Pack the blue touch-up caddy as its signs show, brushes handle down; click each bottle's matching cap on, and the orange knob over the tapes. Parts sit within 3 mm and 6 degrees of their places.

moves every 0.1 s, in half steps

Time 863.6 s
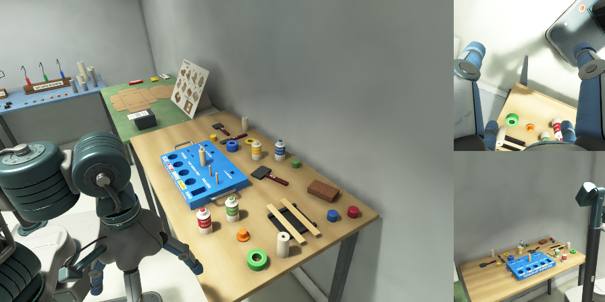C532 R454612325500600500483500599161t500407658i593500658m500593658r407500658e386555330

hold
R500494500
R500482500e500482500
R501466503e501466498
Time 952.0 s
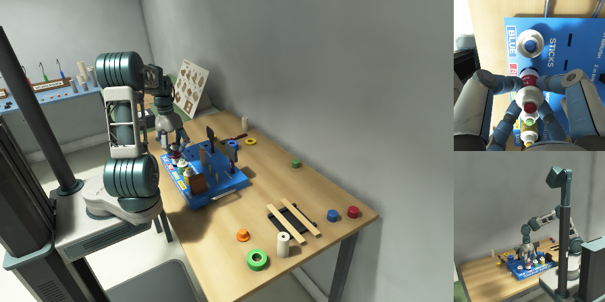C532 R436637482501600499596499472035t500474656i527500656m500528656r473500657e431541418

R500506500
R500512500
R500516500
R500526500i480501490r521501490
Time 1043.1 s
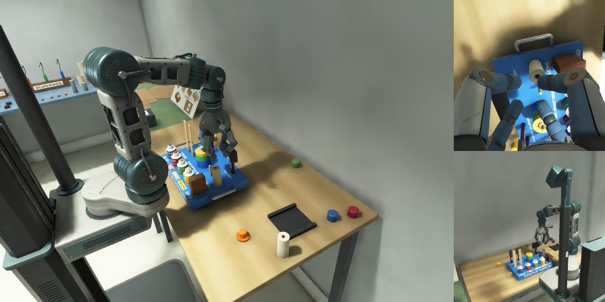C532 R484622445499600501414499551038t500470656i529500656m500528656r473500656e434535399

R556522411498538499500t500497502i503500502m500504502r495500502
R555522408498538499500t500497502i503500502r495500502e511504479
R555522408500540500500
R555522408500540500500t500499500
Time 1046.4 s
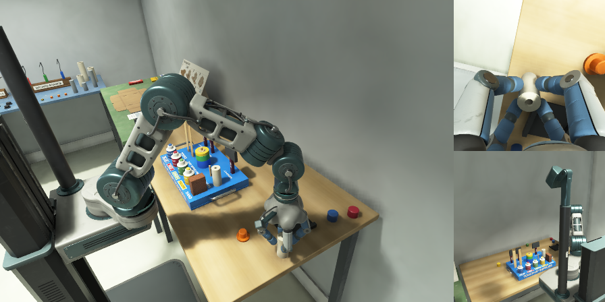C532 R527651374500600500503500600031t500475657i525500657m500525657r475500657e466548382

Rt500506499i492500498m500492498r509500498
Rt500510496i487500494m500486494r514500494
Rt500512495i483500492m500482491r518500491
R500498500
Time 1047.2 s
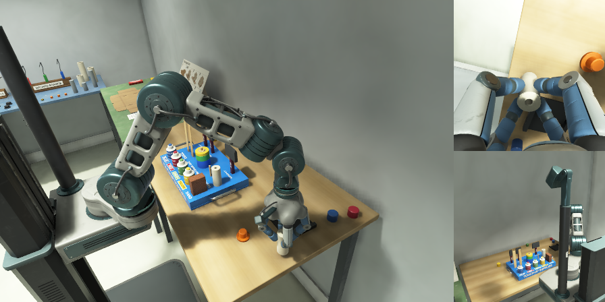C532 R527646374500600500503500600025t500478657i522500656m500522657r478500657e464547382

R500470500
hold
hold
hold
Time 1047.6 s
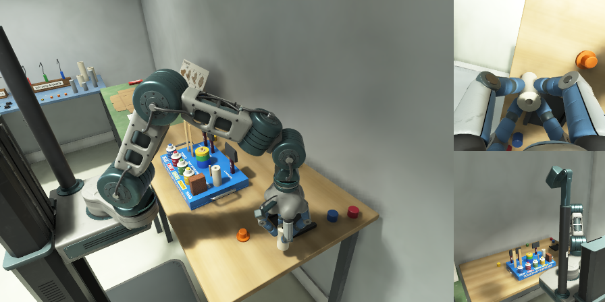C532 R527642374500600500503500600025t500478657i522500656m500522657r478500657e463546383

R485490526500502500500
R467482551500504500500
R452472575498506499500e450472526
R446470586500506500500
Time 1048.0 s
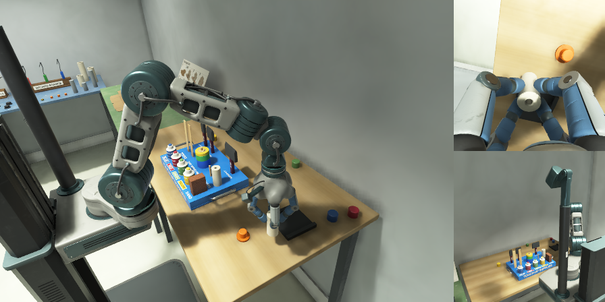C532 R521639383500600499505501600025t500478657i522500656m500522657r478500657e457542387

R442468589500508500500
R442468590499508502500
R441468592501506503500
R441468592502506501500
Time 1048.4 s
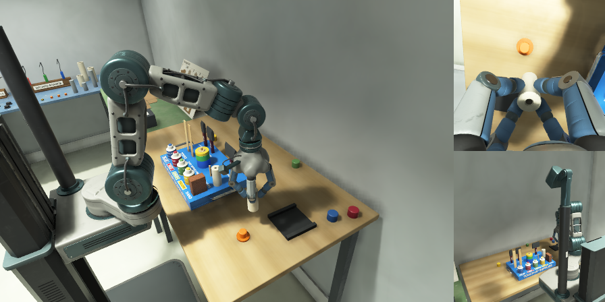C532 R507631405500600499511501599025t500478657i522500656m500522657r478500657e444537393

R441468592502508501500
R443468593501508503500
R441468592501506503500
R441468592499506502500
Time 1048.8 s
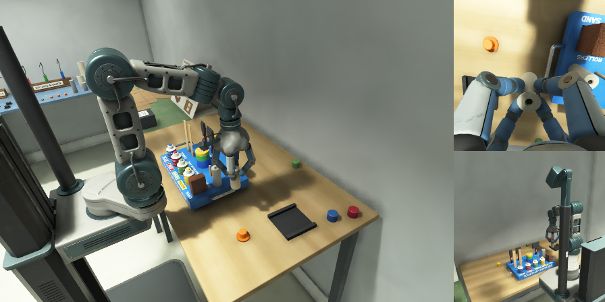C532 R496626422500600499516500599025t500478657i522500656m500522657r478500657e434535396

R441468592500508500500
R443470593502508501500
R443474593501508503500
R441480592501506503500
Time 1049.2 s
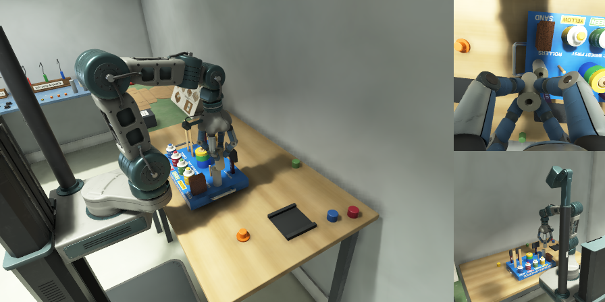C532 R482619443501600499522501597025t500478657i522500656m500522657r478500657e429535398

R444498591501506503500
R448518580500506500500
R466538555500504500500
R483546525
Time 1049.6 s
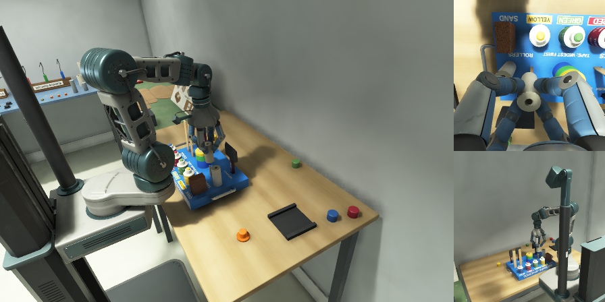C532 R473622457501600499526501597025t500478657i522500656m500522657r478500657e430536404

R495530507
R500510500502500501500
hold
hold
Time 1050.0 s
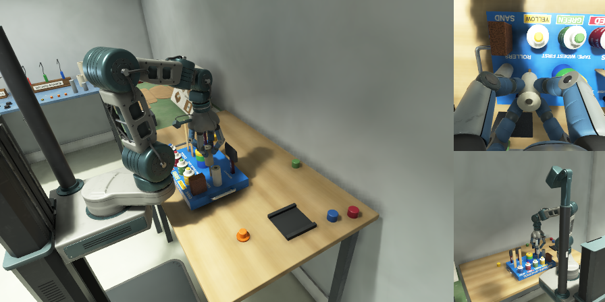C532 R473626458500600499526501597025t500478657i522500656m500522657r478500657e431535405

R502502501502500501500
R502506501
R501510498
R501516498
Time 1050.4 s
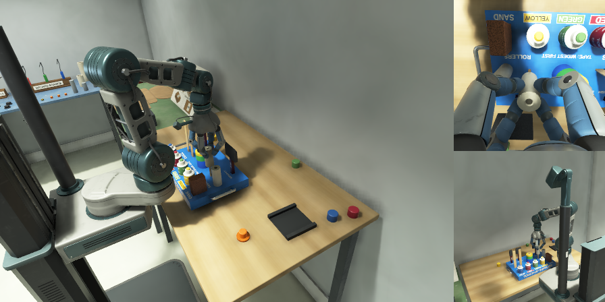C532 R473628458500600500526500597025t500478657i522500656m500522657r478500657e432535405

R500524500
R500534500
R500544500
R500548500
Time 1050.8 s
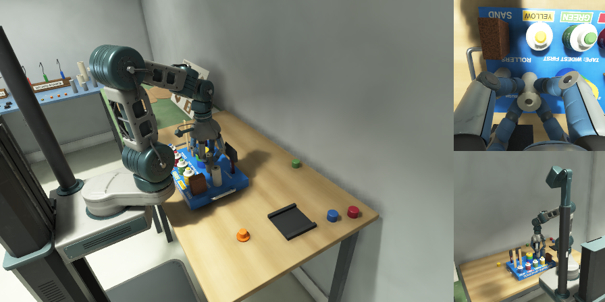C532 R473636458500600500526500597025t500478657i522500656m500522657r478500657e434535408

R500542500
R500530500
R500514500
R500504500i485501493m501483492r517501492
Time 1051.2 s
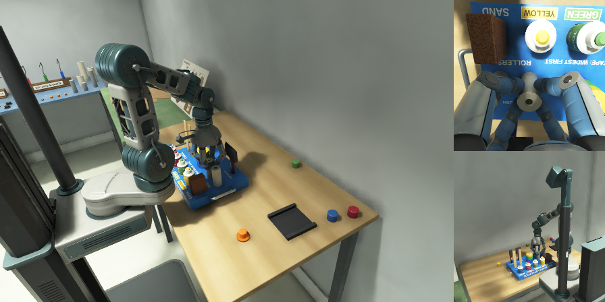C532 R473641458500600500526500597026t500477656i523500656m500522657r478500657e436535411

hold
Ri485501493m501484492r517501492
Rt500508496i488501495m501487494r513501494
Rt500503499i496500498m500496498r504500498
Rt500499500i501500500m500501500r499500500
Rt500497500i503500500m500503500r497500500
Rt500495500i505500500m500505500r495500500
Rt500494500i507500500m500507500r493500500
Rt500495501i505500501
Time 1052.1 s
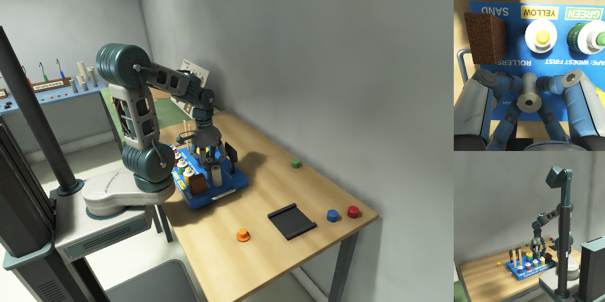C532 R473641458500600500526500597034t500473657i526500656m500526657r474500657e436535411

Rr497500501
R500494500t500498501i502500501m500503501r497500501
R500470500e494500478
R503442499t500499500
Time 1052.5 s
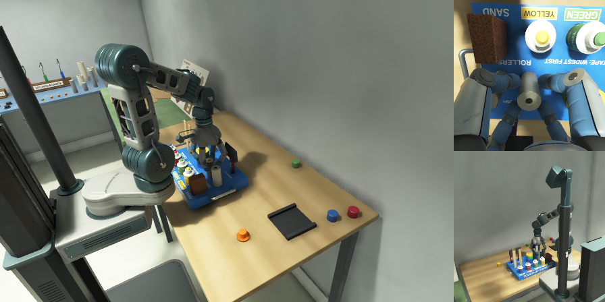C532 R473639458500600500526500597044t500469658i531500657m500531657r469500658e436535410

R512416492i501500500
R523406488
R543414477
R562430466501502498500
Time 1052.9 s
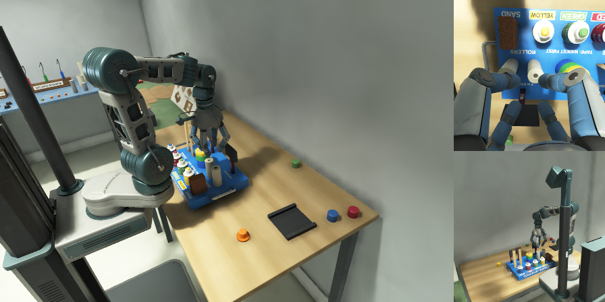C532 R476623456500600500526500597045t500468658i532500657m500532658r468500658e432535403

R582460457499502497500
R591490450
R594516449499502497500
R594528449500502496500
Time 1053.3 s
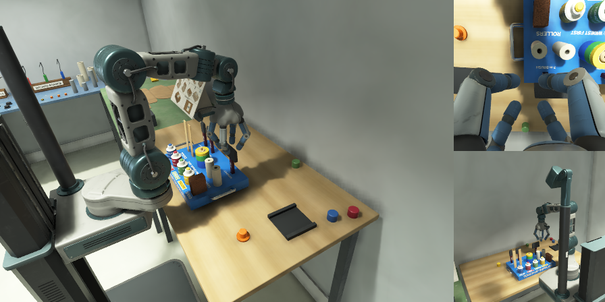C532 R496617446501600500527499596045t500468658i532500657m500532658r468500658e437535405

R591532450
R593536451500500496500
R593538451501502494500
R591536450
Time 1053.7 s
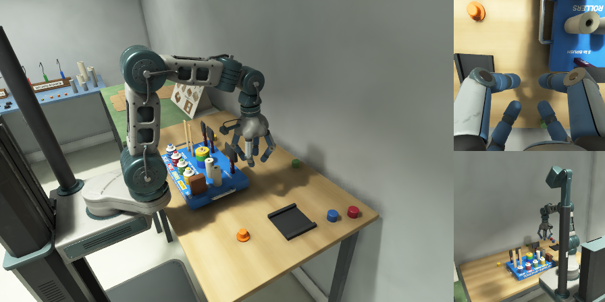C532 R515624435503600500528499596045t500468658i532500657m500532658r468500658e450537408

R591536450500502496500
R591536450498500495500
R591536450498500495500
R591536450500502496500
